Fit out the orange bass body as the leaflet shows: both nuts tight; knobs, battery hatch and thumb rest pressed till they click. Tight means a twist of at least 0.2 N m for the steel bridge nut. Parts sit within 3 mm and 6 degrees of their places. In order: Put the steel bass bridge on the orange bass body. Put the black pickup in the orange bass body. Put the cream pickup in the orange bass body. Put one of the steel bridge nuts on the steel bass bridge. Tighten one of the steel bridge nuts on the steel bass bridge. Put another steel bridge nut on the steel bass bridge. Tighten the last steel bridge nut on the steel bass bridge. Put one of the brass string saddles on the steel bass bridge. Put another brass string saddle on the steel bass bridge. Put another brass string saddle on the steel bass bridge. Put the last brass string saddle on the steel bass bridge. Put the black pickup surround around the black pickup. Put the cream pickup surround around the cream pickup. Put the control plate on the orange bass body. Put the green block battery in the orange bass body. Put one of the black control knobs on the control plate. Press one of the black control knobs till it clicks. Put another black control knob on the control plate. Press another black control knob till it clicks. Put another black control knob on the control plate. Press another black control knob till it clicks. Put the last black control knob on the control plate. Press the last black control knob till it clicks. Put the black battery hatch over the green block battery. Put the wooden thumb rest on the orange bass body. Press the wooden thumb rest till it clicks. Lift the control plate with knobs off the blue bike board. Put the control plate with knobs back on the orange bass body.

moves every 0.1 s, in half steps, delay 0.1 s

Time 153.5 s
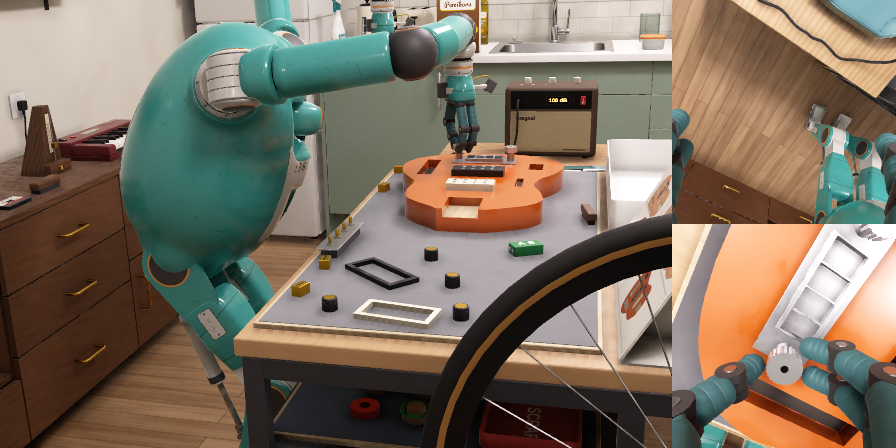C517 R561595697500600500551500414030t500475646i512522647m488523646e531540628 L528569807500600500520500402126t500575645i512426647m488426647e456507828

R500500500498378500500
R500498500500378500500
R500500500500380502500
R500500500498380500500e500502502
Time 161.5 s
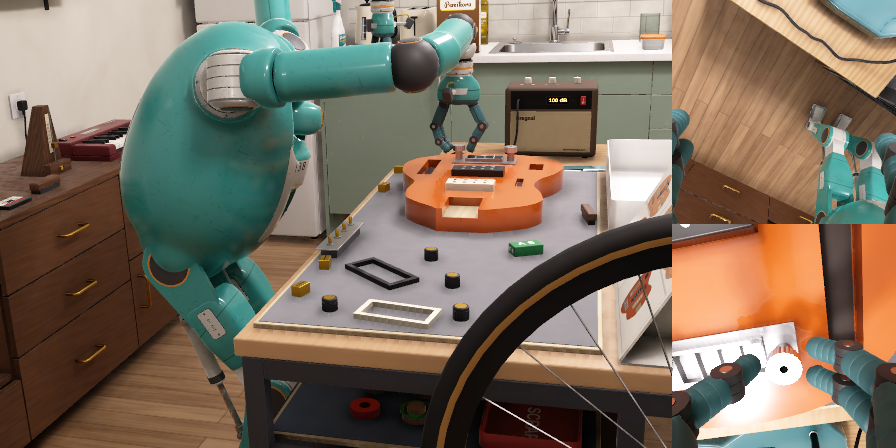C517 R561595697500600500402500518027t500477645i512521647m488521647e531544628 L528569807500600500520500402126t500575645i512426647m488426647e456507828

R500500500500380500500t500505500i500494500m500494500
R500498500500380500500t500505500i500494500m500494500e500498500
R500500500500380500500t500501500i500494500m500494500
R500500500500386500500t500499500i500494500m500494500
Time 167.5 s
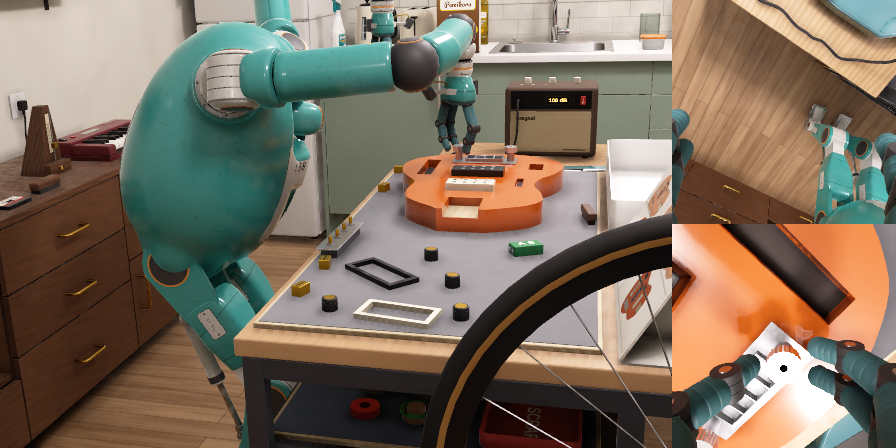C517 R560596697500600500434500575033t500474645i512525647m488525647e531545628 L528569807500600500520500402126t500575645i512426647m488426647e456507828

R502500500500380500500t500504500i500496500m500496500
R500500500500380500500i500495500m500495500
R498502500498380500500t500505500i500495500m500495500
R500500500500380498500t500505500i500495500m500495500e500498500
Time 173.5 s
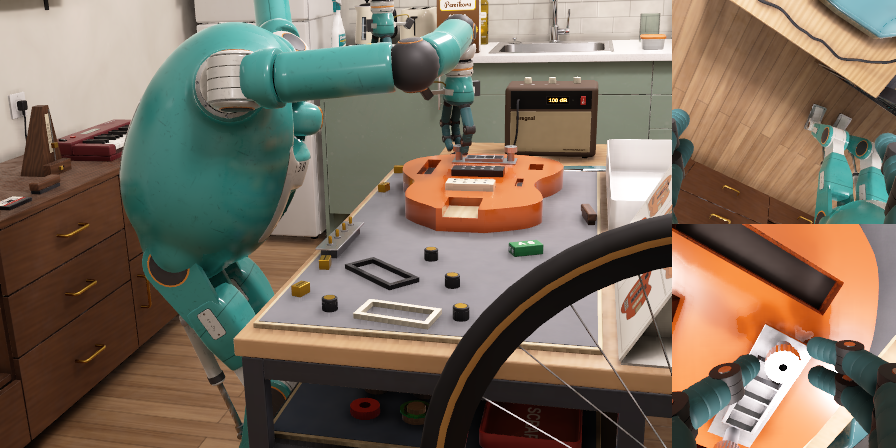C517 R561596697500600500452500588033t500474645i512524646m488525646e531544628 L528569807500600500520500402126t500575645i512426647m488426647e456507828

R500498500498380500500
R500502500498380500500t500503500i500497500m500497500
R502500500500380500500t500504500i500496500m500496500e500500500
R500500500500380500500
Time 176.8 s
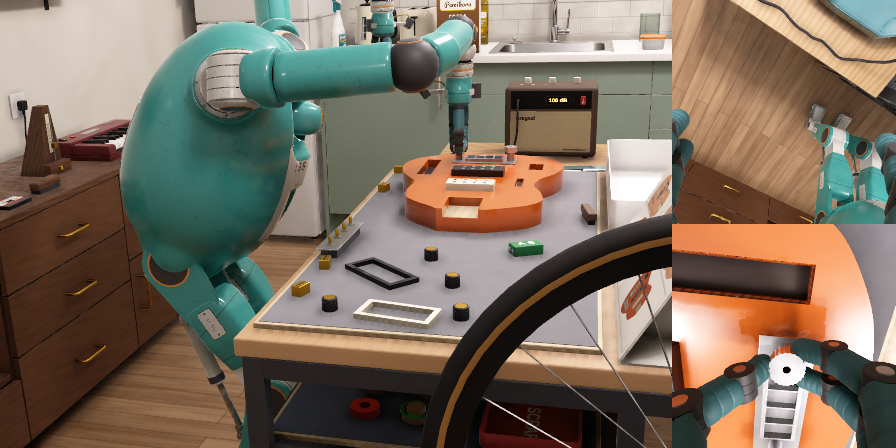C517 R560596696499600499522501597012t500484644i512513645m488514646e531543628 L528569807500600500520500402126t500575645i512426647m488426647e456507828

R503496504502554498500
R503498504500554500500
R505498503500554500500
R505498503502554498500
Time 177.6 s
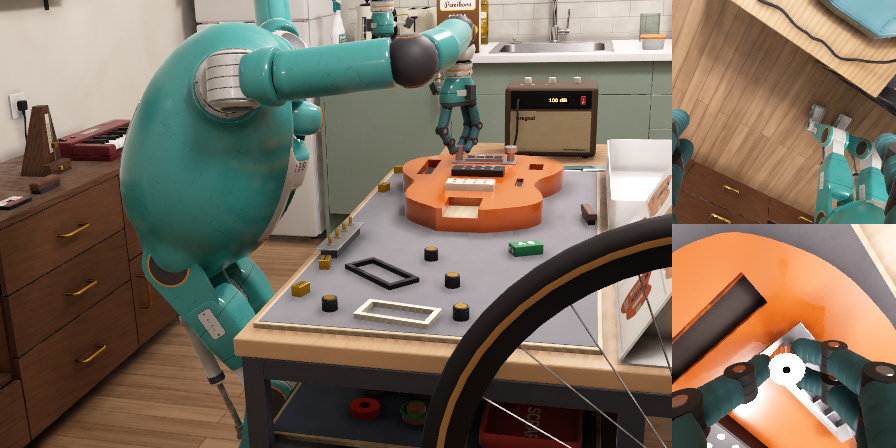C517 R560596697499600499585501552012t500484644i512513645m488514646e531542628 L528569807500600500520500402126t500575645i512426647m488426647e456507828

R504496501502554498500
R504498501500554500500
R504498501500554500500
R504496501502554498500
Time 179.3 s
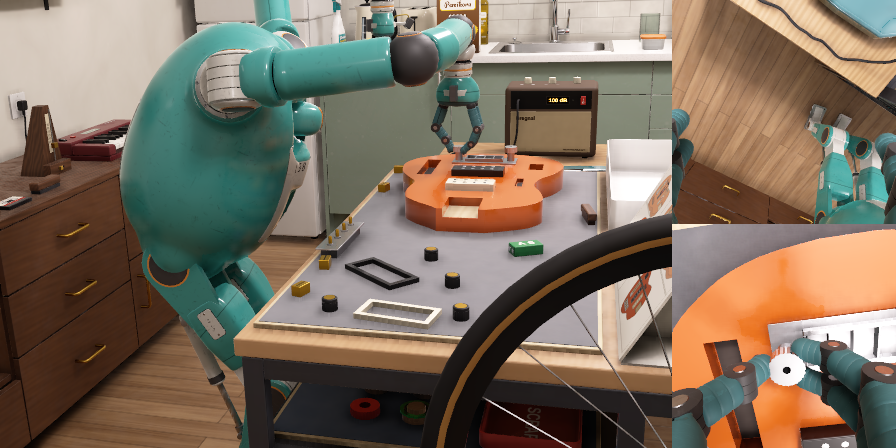C517 R560596697500600500591500458012t500485644i512513646m488515646e531542628 L528569807500600500520500402126t500575645i512426647m488426647e456507828

R502500500500548500500
R502500500500548500500
R500500498500548500500e500494500
R500500498500548500500
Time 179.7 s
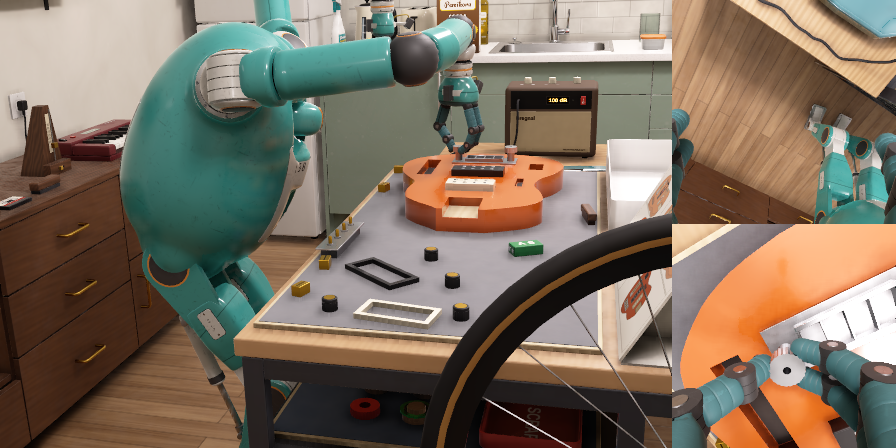C517 R560596697500600499574500433012t500485644i512513645m488515646e531542628 L528569807500600500520500402126t500575645i512426647m488426647e456507828

R500500498500544500500 L500500500
R500500498500530500500t500532481i500476488m500473486
hold
hold
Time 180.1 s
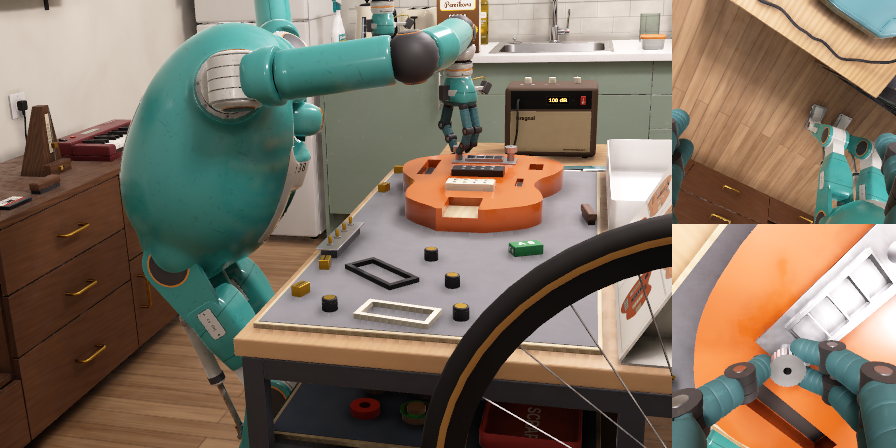C517 R561596697500600499552499414012t500485644i512512645m488515646e531541629 L528569807500600499520500402126t500575645i512426647m488426647e456507828

R500500500500500500500
hold
hold
hold
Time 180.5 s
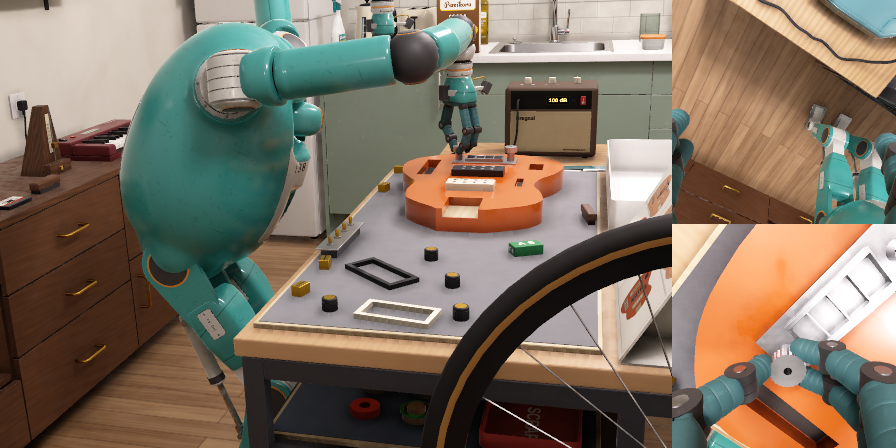C517 R561596697500600499552499415012t500485644i512512645m488516646e531541629 L528569807500600500520500402126t500575645i512426647m488426647e456507828

Rt500528484i500479490m500475488
R500500498t500512495i500491497m500489496
R499500496t500499500i500501500m500501500
R497500496500504502500t500498500i500502500m500502500
Rt500498500i500503500m500503500
R498500498t500497500i500504500m500504500
R498500498500500500500t500494500i500509500m500506500
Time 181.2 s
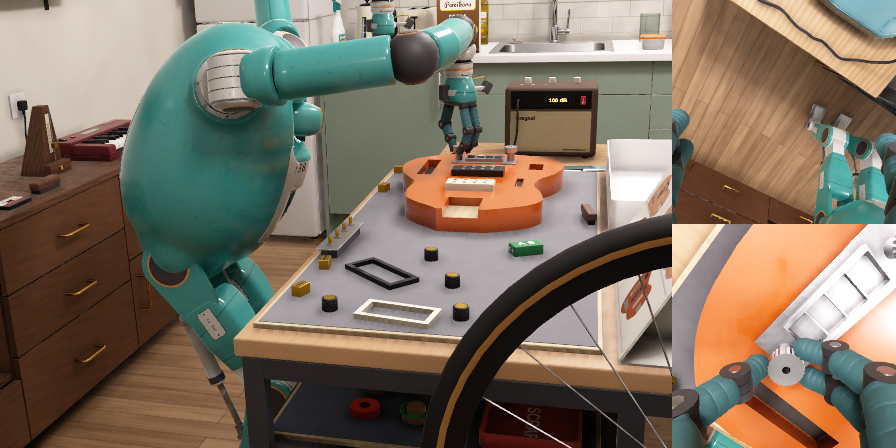C517 R560596697500600500551500414019t500481645i512516646m488518646e531541628 L528569807500600500520500402126t500575645i512426647m488426647e456507828

Rt500492500i500510500
Rt500495500i500509500
Rt500498501i500503501
hold
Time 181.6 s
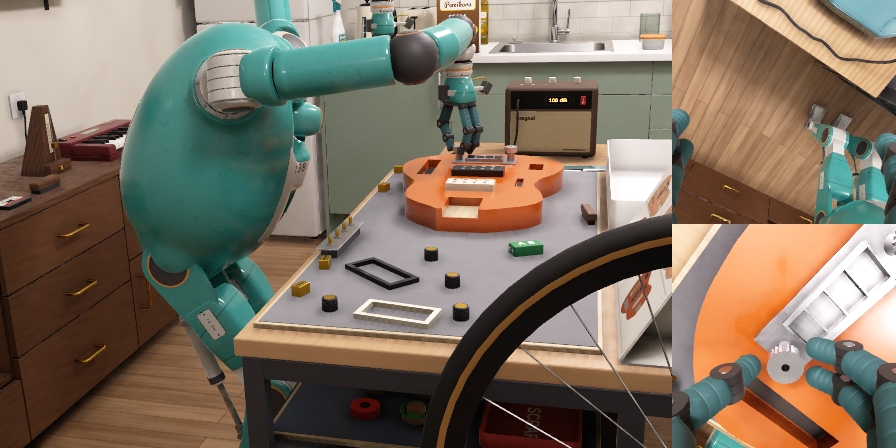C517 R560596697500600500551500414033t500474645i512525646m488523646e531541628 L528569807500600500520500402126t500575645i512426647m488426647e456507828

hold
Ri500499500m500501501
R500498502
hold
R500498500
R500498498t500499500i500501500m500501500
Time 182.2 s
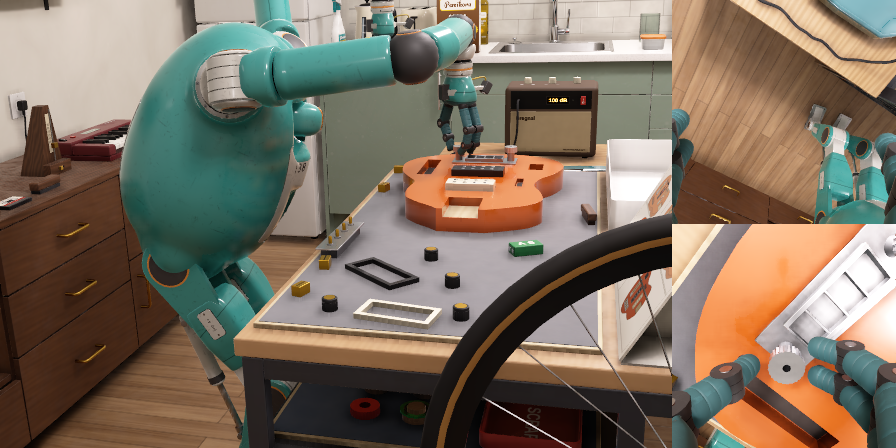C517 R560596697500600500551500414033t500474646i512525647m488525647e531541628 L528569807500600500520500402126t500575645i512426647m488426647e456507828

R499484496
R496466491t500500499i500500499m500500499
R479456459500498500500i500499500
R462456424500494500500t500501500
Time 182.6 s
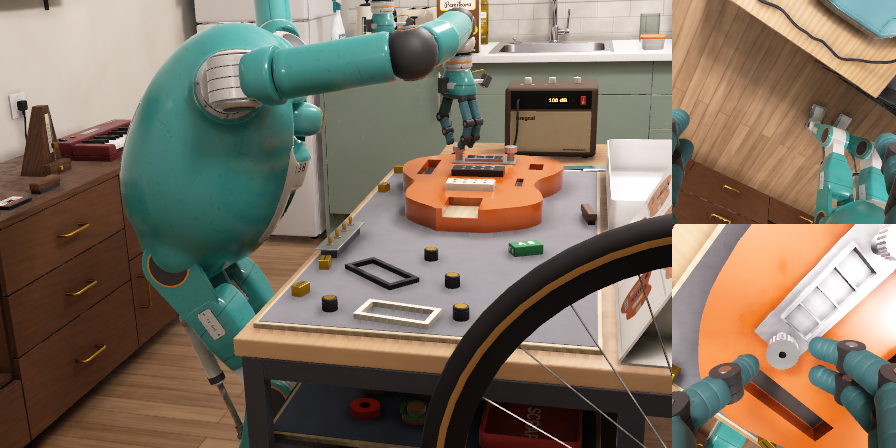C517 R558590694500600500552500414034t500474645i512525646m488525646e530538624 L528569807500600499520499402126t500575645i512426647m488426647e456507828

R450464398500484500500
R444474389500474500500
R441482386498466500500e438488390
R441486386498462500500
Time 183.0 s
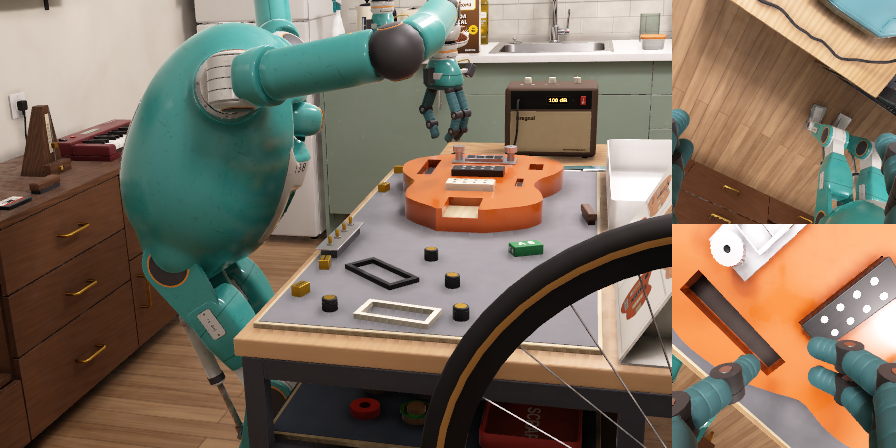C517 R547584671501600500565499424033t500474646i512524647m488525646e519535602 L528569807500600499520499402126t500575645i512426647m488426647e456507828

R441488386498458500500
R441492386498454500500
R443494385498452500500
R443496385498454500500
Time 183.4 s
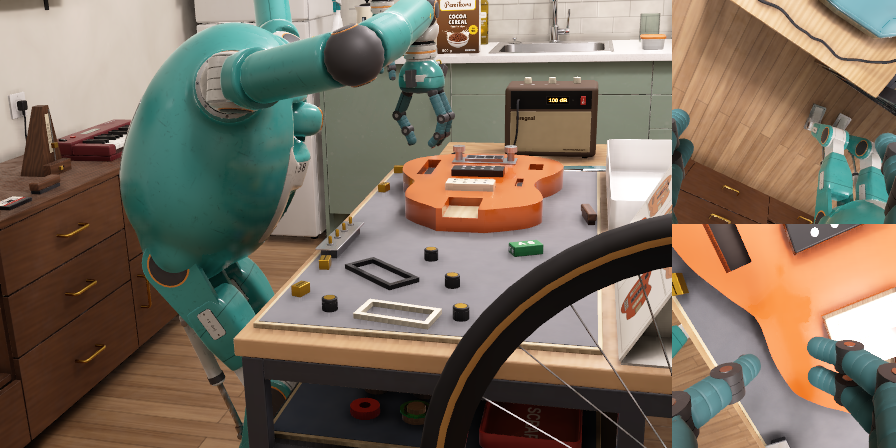C517 R535581646502600500586498450033t500475646i512524647m488525646e499535580 L528569807500600499520499402126t500575645i512426647m488426647e456507828

R441498386498452500500
R441500386498452500500
R441502386498450500500
R443504385498450500500
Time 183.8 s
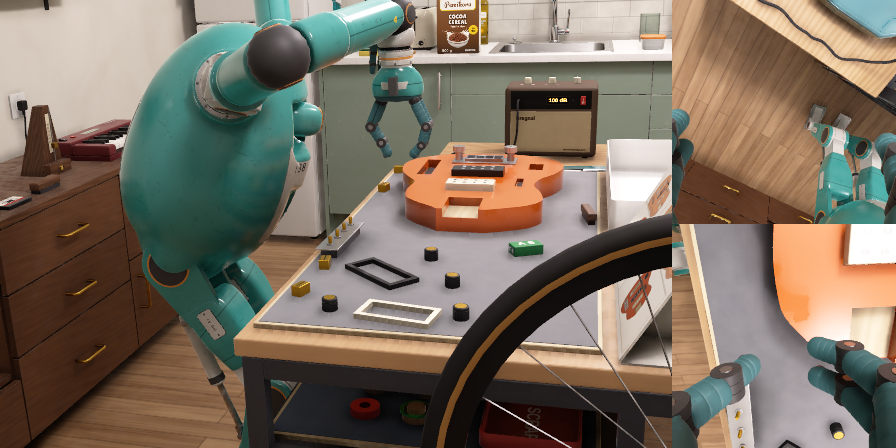C517 R522582621503600500598497483033t500475646i512524647m488525646e469531568 L528569807500600499520499402126t500575645i512426647m488426647e456507828

R443506385498452500500
R441506386500452500500e354456516
R442508388500452500500
R444510387500454498500
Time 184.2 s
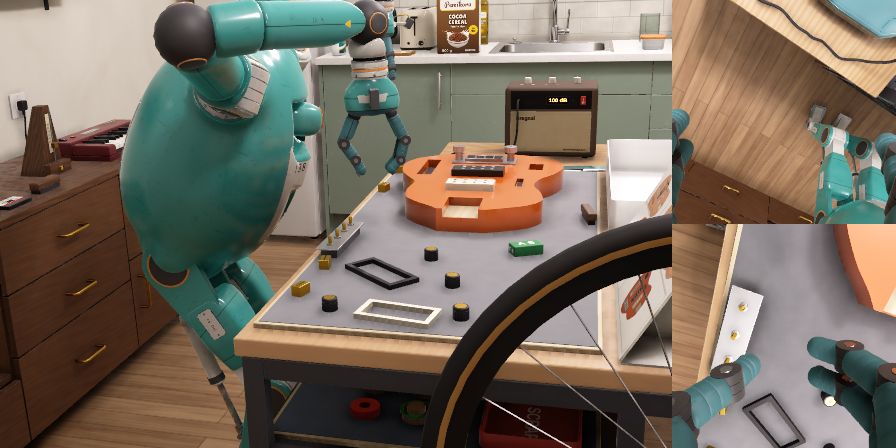C517 R510583597503600501598497518033t500475646i512524647m488525646e437522570 L528569807500600499520499402126t500575645i512426647m488426647e456507828

R443516385500456498500
R443518385500458500500
R443520385498460500500
R446524387498464500500e461504516
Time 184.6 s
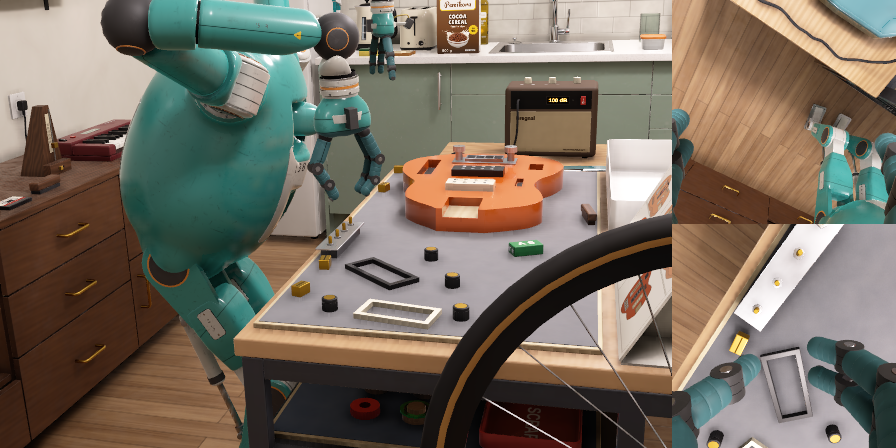C517 R498587572504600503589495546033t500475646i512524647m488525646e421518577 L528569807500600499520499402126t500575645i512426647m488426647e456507828

R446530389500470498500
R446536391500476498500
R448544398498484500500
R454554409
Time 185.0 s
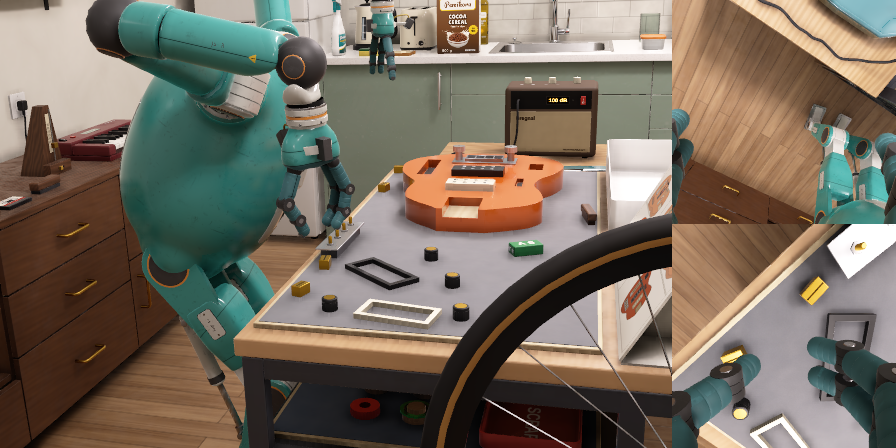C517 R486594549504600504579494561033t500475646i512524647m488525646e418519578 L528569807500600499520499402126t500575645i512426647m488426647e456507828

R468554435
R482544463
R493526485
R499510496
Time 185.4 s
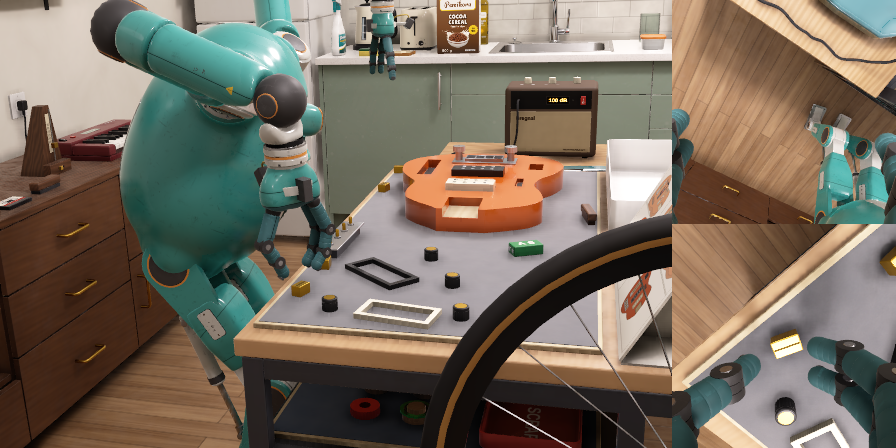C517 R481604539504600504579495562033t500475646i512524647m488525646e420521577 L528569807500600500520500402126t500575645i512426647m488426647e456507828

hold
hold
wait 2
R500500502
hold
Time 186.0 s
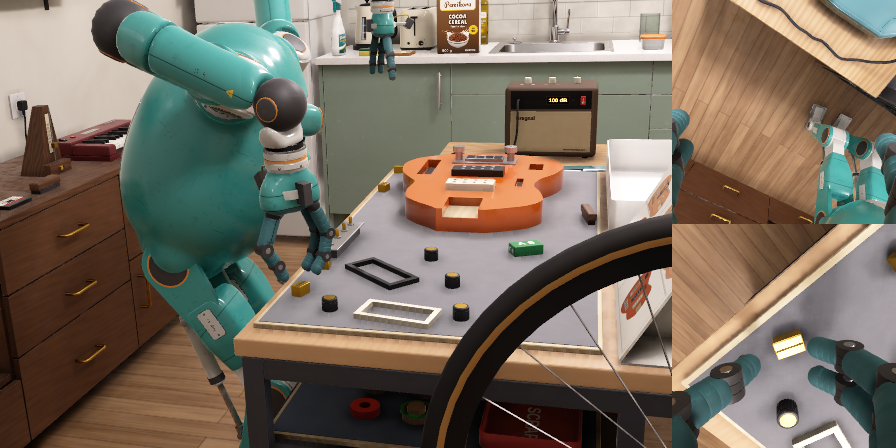C517 R481604539503600503579495562033t500475646i512524647m488525646e420521577 L528569807500600500520500402126t500575645i512426647m488426647e456507828

hold
R506510499500498500500t500501500i500499500m500499501
R510522498t500504499i500497499m500499500
R508528498500498498500t500501500i500499500
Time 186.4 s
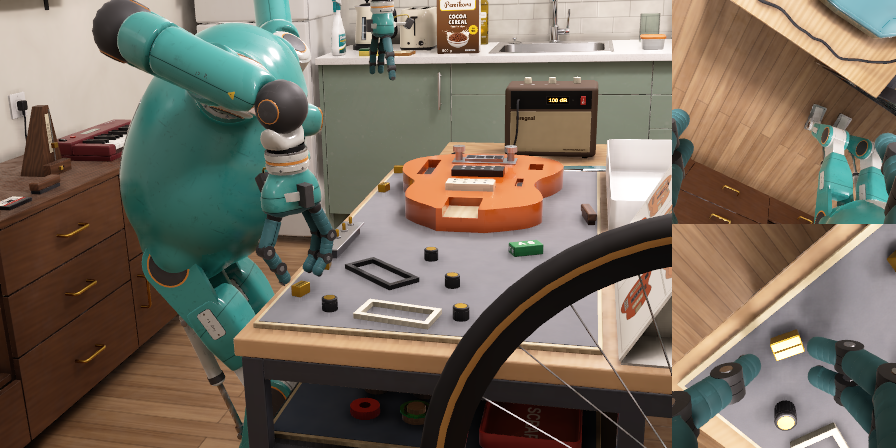C517 R482606539503600503578495562031t500476645i512524647m488524647e421521576 L528569807500600500520500402126t500575645i512426647m488426647e456507828

R502524500m500499500
R500514500
hold
hold
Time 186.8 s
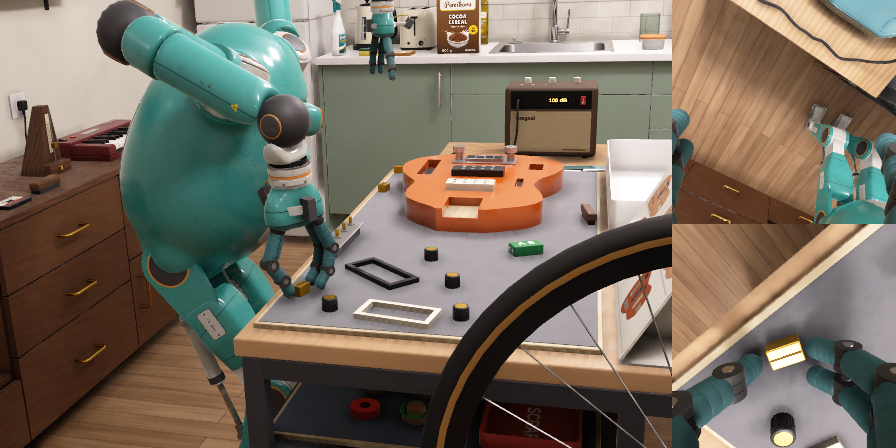C517 R482609539504600503578495563030t500476645i512523647m488523647e422522575 L528569807500600500520500402126t500575645i512426647m488426647e456507828

R500500500t500504500i500496500m500496500
Rt500505500i500495500m500495500
Rt500505500i500495500m500495500
Rt500505500i500495500m500495500
Rt500505500i500495500m500495500
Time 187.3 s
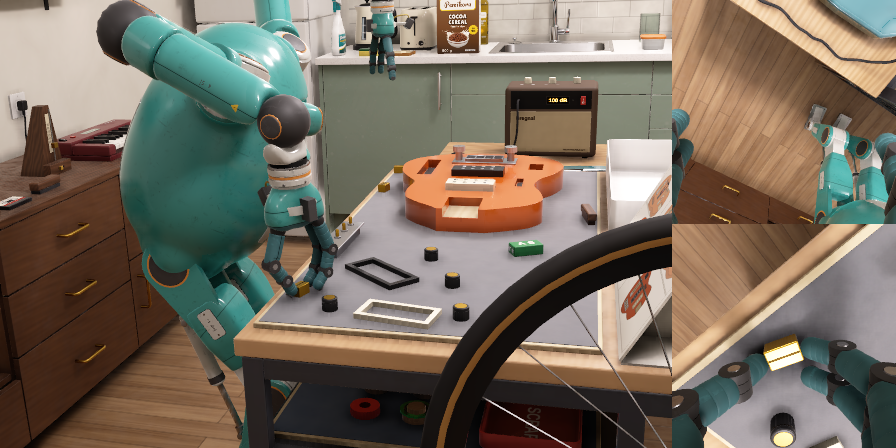C517 R482609539504600503578495563021t500481646i512519647m488518647e422521575 L528569807500600500520500402126t500575645i512426647m488426647e456507828

Rt500499500i500500499m500495500
Ri500500499m500495500
Rt500499499m500495500
Rm500495500
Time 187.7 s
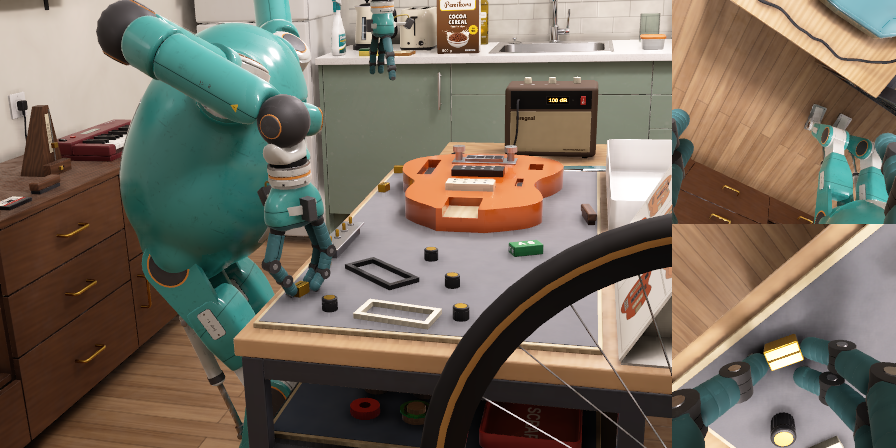C517 R482609539504600503578495563019t500480646i512520647m488513647e422521575 L528569807500600500520500402126t500575645i512426647m488426647e456507828

Rm500495500
Rm500495500
Rm500495500
Rt500502499i500498499m500499499
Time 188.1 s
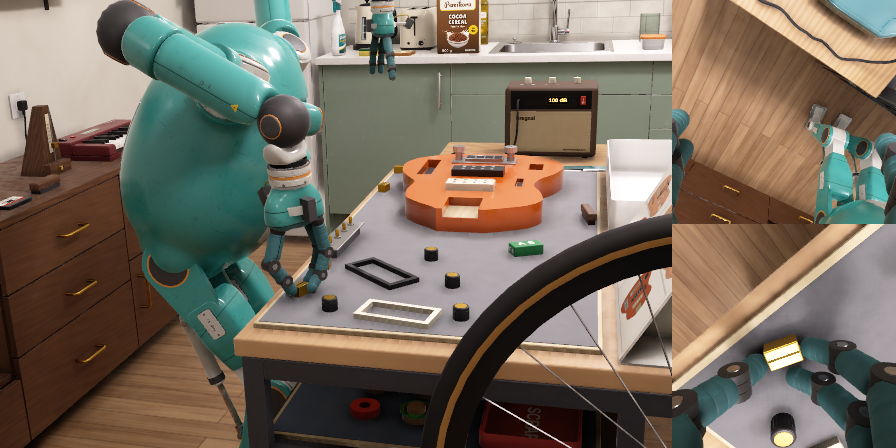C517 R482610539504600503578495563016t500480645i512520647m488507647e422521575 L528569807500600500520500402126t500575645i512426647m488426647e456507828

Rt500507498i500495499m500496498
Rt500511496i500491497m500494496
Rt500512496i500490497m500493497
Ri500488496
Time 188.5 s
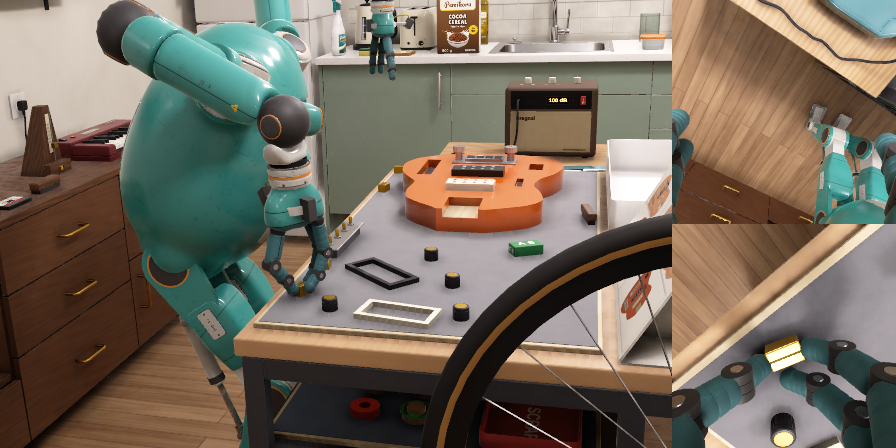C517 R482610539504600503578495563009t500484644i512519646m488502644e422521575 L528569807500600500520500402126t500575645i512426647m488426647e456507828

Rm500497499
Ri500487496
hold
Rm500499500
R500496502
R506482511
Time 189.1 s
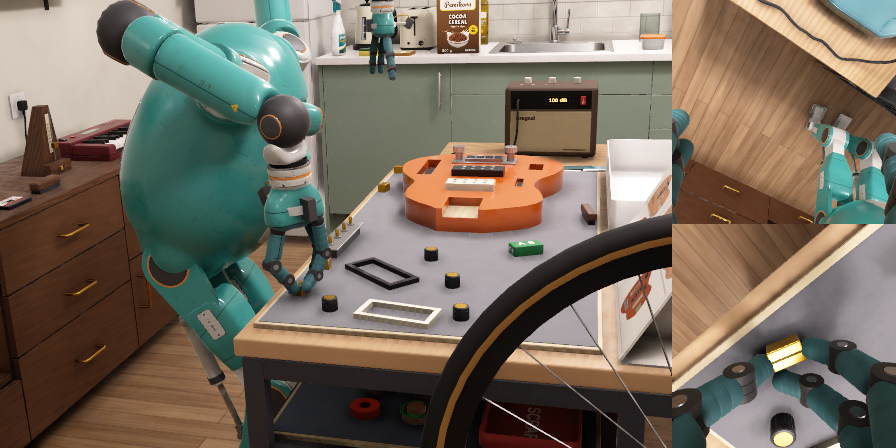C517 R482609539504600503578495563007t500484644i512520647m488498643e422521575 L528569807500600500520500402126t500575645i512426647m488426647e456507828

R516466527e489500504
R533456559
R549454586500498500500
R556458603498496500500
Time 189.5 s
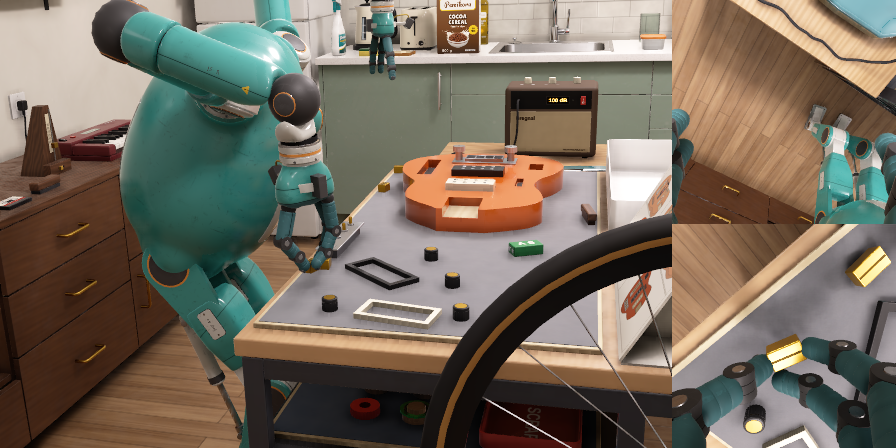C517 R489601551504600503577495563007t500484644i512520647m488498643e420520577 L528569807500600500520500402126t500575645i512426647m488426647e456507828

R562464610498494498500
R562470612498494498500e528506486
R565474613498494498500e542512477
R565478613498494498500e558514474
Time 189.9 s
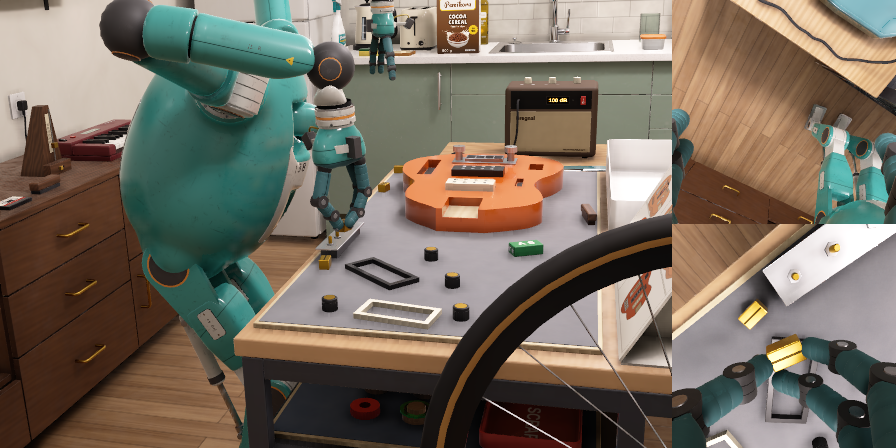C517 R503594574505600500575496567007t500484644i512520647m488498643e426521574 L528569807500600500520500402126t500575645i512426647m488426647e456507828

R565480613498492498500e574516472
R563482614497492496500i500486495
R565482613495492497500
R565484615495492497500
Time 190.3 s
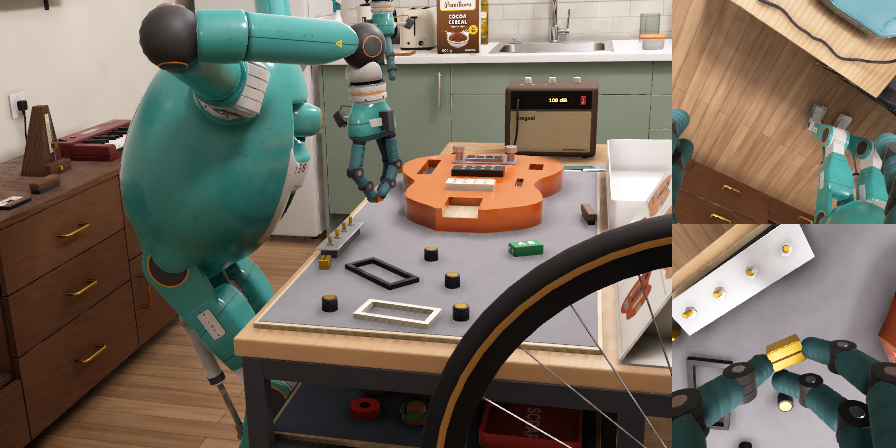C517 R516590599507600497570497571007t500484644i512520647m488498643e445525568 L528569807500600500520500402126t500575645i512426647m488426647e456507828

R565486615497494496500
R565488613498494498500e647528510
R565490615498492498500e651522528
R563492618497492496500e649518547
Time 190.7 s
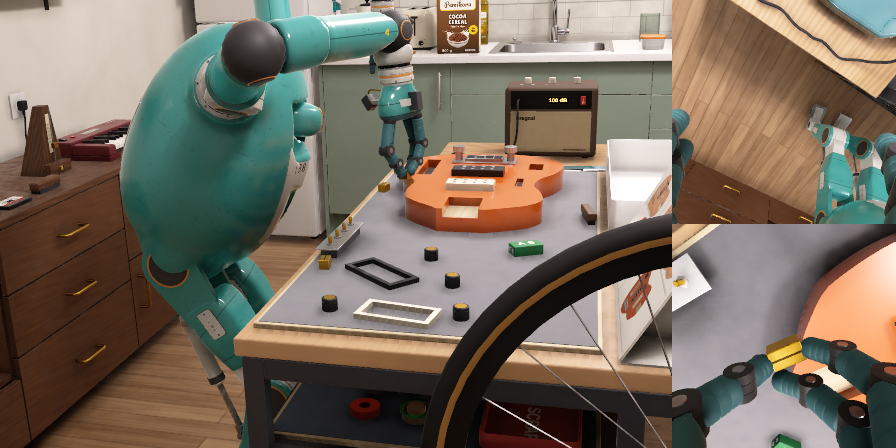C517 R530587624508599495566498575007t500484644i512520647m488498643e477531570 L528569807500600500520500402126t500575645i512426647m488426647e456507828

R563494616497494496500e639516561
R563494616497494496500e631510577
R563496616497492496500
R563496618497492496500
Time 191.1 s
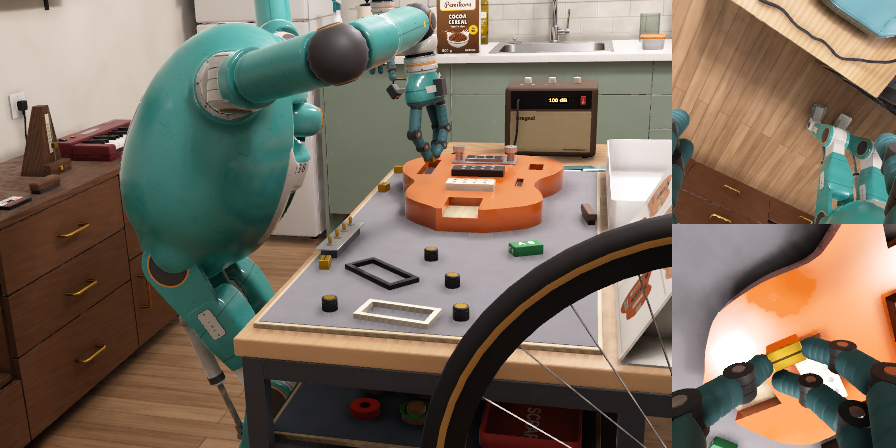C517 R544586649511599492563499578007t500484644i512520647m488498643e505534586 L528569807500600500520500402126t500575645i512426647m488426647e456507828

R563502618498494498500
R563506618500496498500
R561510616500496498500e566502609
R558514612
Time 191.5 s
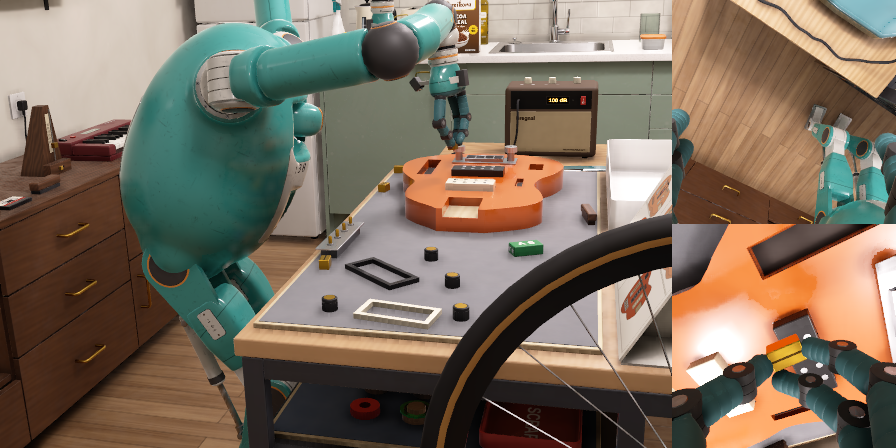C517 R558587674512599491560500580007t500484644i512520647m488498643e523535609 L528569807500600500520500402126t500575645i512426647m488426647e456507828

R552518603
R537526578
R523524550
R511514522
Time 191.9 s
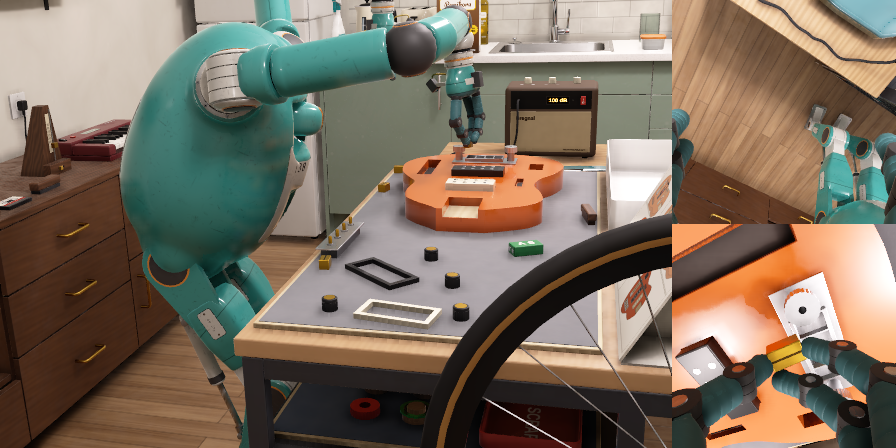C517 R566592691512599491560500580007t500484644i512520647m488498643e530538627 L528569807500600500520500402126t500575645i512426647m488426647e456507828

R503504505t500508498i500485495
hold
R500500500
hold
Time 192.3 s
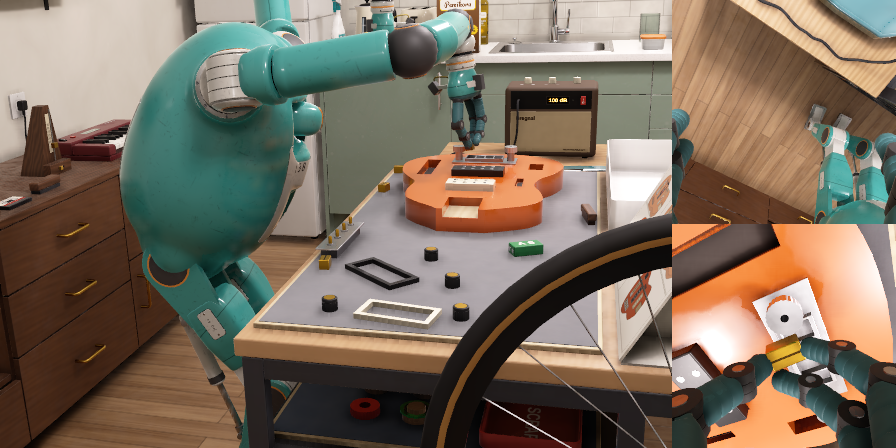C517 R566592692512599491560500580008t500484645i512519647m488498643e530538628 L528569807500600500520500402126t500575645i512426647m488426647e456507828

R501504504t500510497i500485495m500499500
R501508506
R501510506498500500500
R501508506
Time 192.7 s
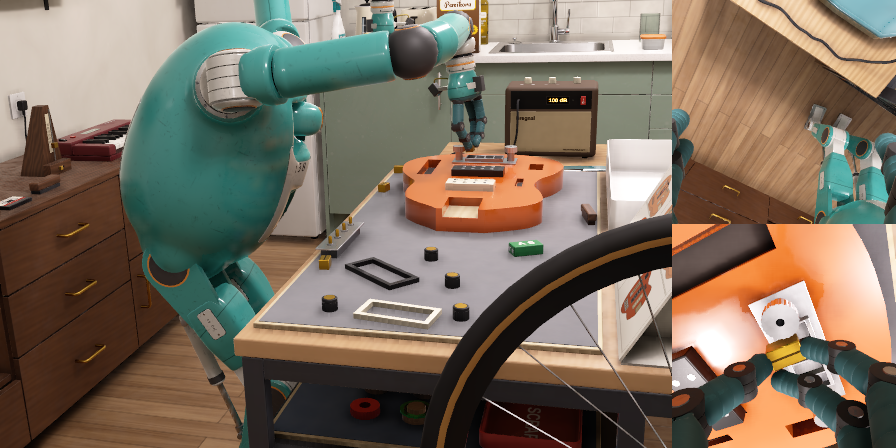C517 R567594693512599491560500580007t500484645i512519647m488498643e531539629 L528569807500600500520500402126t500575645i512426647m488426647e456507828

R502508508
R503510505
R505510503
R502508502
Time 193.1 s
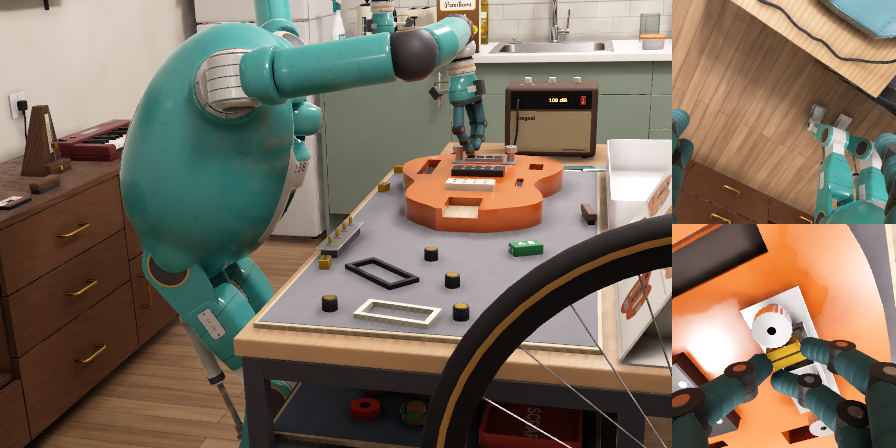C517 R567596694512599490560500580007t500484646i512519647m488497643e531540630 L528569807500600500520500402126t500575645i512426647m488426647e456507828

R500506502
R497504505
R497502507
R500504502510500508500
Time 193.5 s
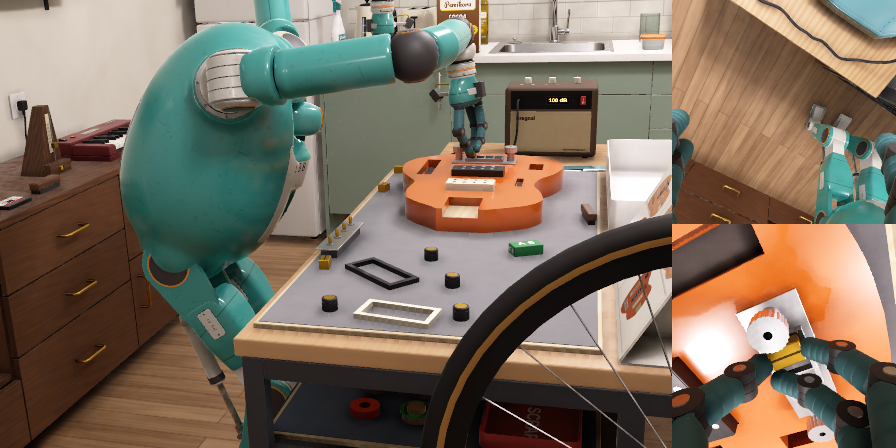C517 R567597695512599490560500580007t500484646i512519647m488497643e531540630 L528569807500600500520500402126t500575645i512426647m488426647e456507828

R505506495520500516500
R505508495519500514500
R503508495512500508500
R502504498505500503500
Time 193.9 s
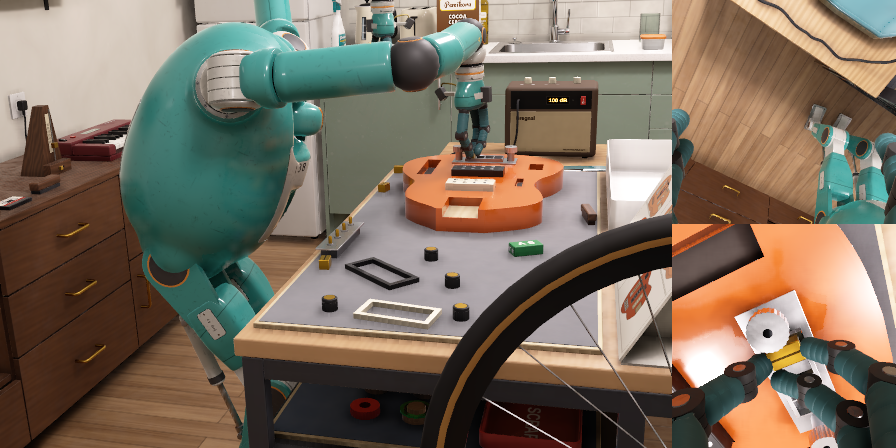C517 R568598694504600502560496580007t500484646i512519647m488497643e531544626 L528569807500600500520500402126t500575645i512426647m488426647e456507828

hold
hold
Rt500508497i500489497
Rt500503499i500496499
Rt500499500i500501500m500501500
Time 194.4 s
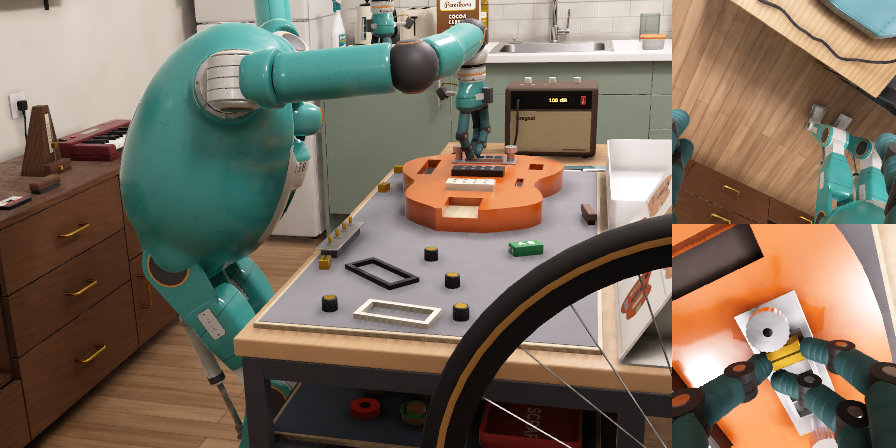C517 R568598694503600503560496580007t500484646i512519647m488497643e531544626 L528569807500600500520500402126t500575645i512426647m488426647e456507828

R500502500t500498500i500502500m500502500
Rt500497500i500504500m500504500
Rt500496499i500505500m500505500
Rt500492499i500510500m500519502
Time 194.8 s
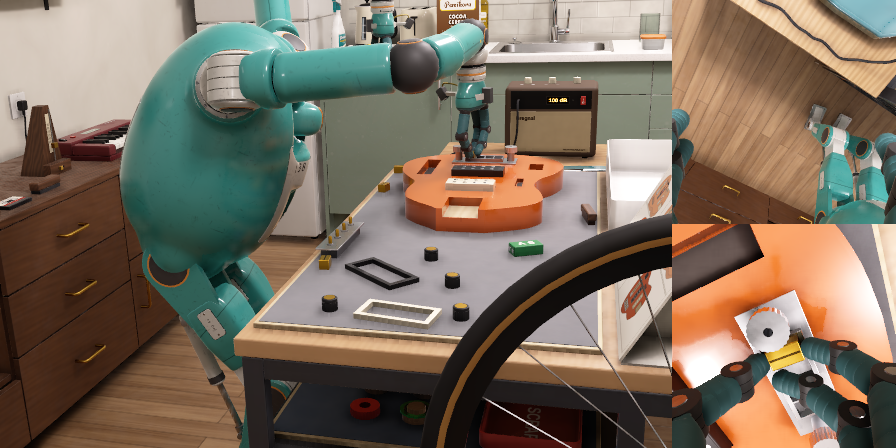C517 R568598694503600503560496580013t500480646i512521646m488500643e531545626 L528569807500600500520500402126t500575645i512426647m488426647e456507828

Rt500494500i500505500m500520503
Rt500498500i500501500m500518503
Ri500496500
Rm500505501
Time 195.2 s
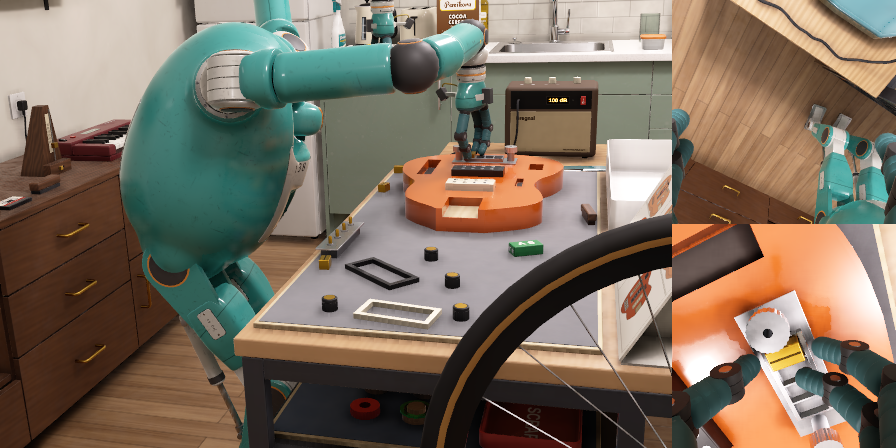C517 R568598694503600502560496580031t500475645i512527646m488519646e531545626 L528569807500600500520500402126t500575645i512426647m488426647e456507828

Rm500503501
hold
Rm500503501
R500498500
Rm500503501
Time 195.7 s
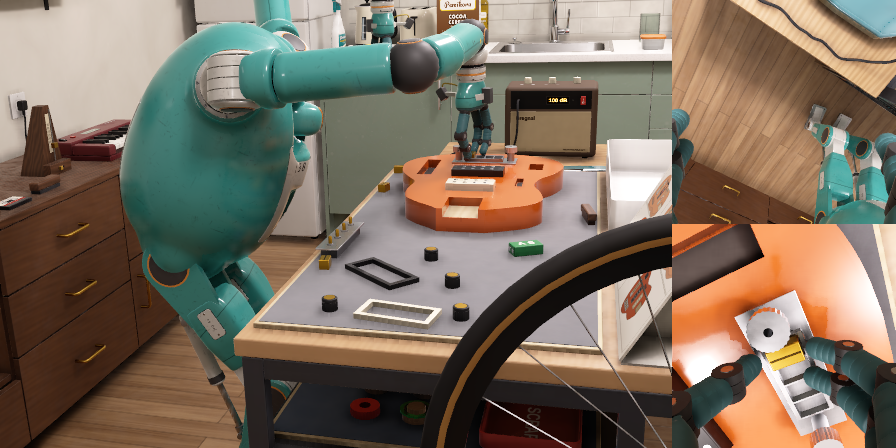C517 R568598694503600502560496580030t500475645i512523646m488523647e531544626 L528569807500600500520500402126t500575645i512426647m488426647e456507828

R500496500t500499500i500501500m500503500
R500480500m500501500
R496460499
R461454490500494500500t500499500i500501500e491470475
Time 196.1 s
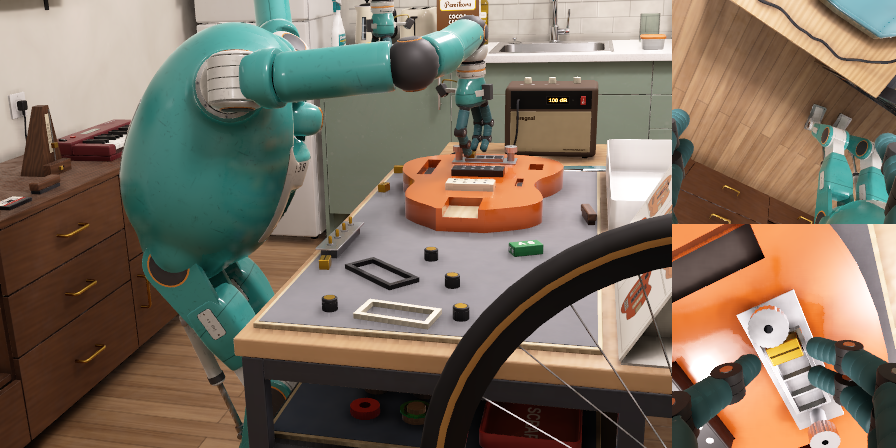C517 R567594694503600502560496580032t500475645i512524646m488525647e531542626 L528569807500600500520500402126t500575645i512426647m488426647e456507828

R418458478500486500500e483472450
R388476470502476502500e479486437
R379496468502468502500e476498435
R377516469500464502500e478510441
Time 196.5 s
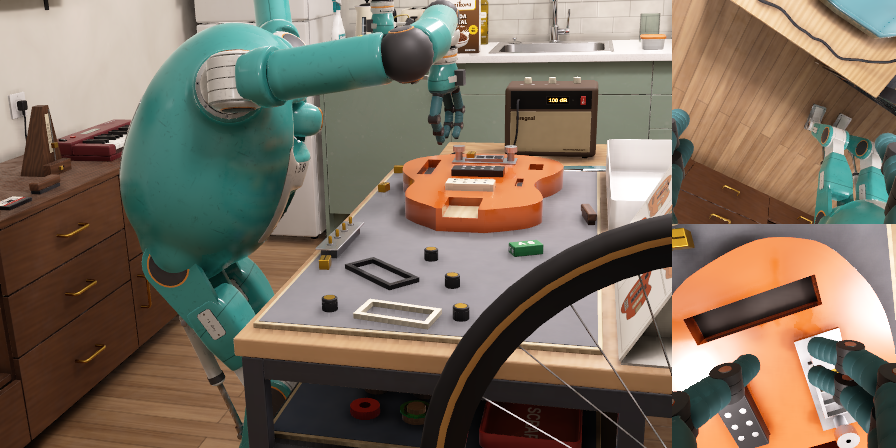C517 R546588688503600504546495589033t500474645i512525646m488525647e526539614 L528569807500600499520500402126t500575645i512426647m488426647e456507828

R377532470500466502500e479518449
R388548472500474502500e481524459
R403560475500482502500e486528470
R436560485500490502500
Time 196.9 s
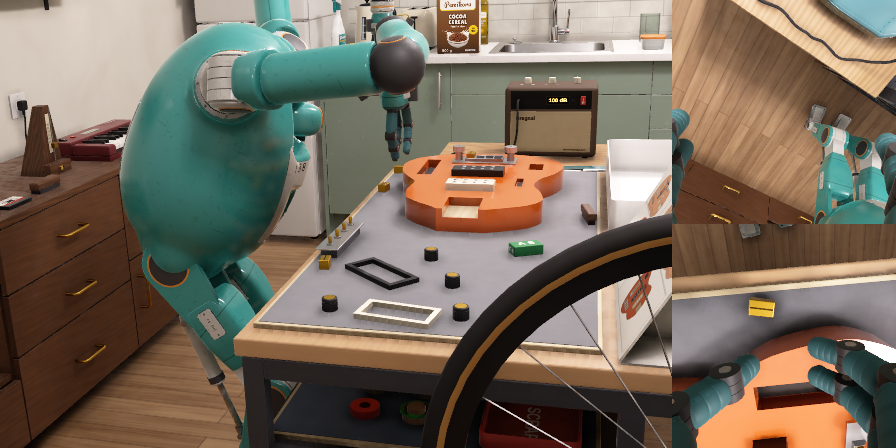C517 R523597683502600505528495596033t500474645i512525646m488525647e522543605 L528569807500600500520499402126t500575645i512426647m488426647e456507828

R468552492
R489530498
R496510501
hold
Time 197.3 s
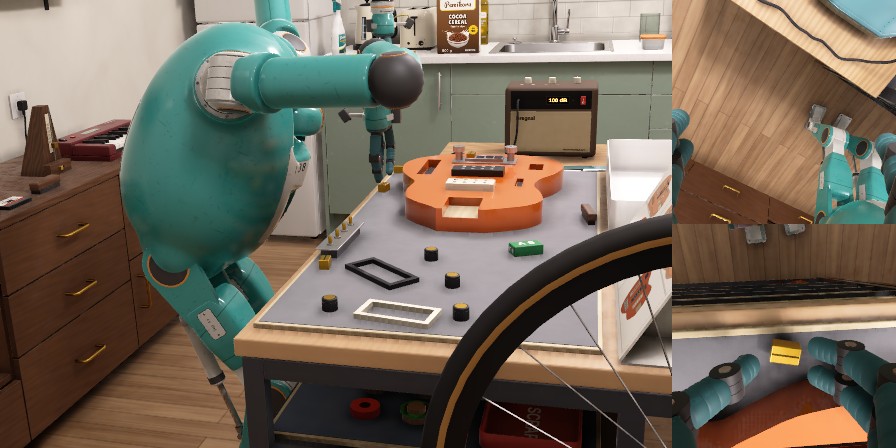C517 R518604682501600505526495596033t500474645i512525646m488525647e522547604 L528569807500600500520500402126t500575645i512426647m488426647e456507828

hold
R498512500500494502500
R496524501500490502500t500504499i500497499m500497499
R498528500500492500500t500501500i500499500m500499500
R500522500t500505499i500496499m500496499
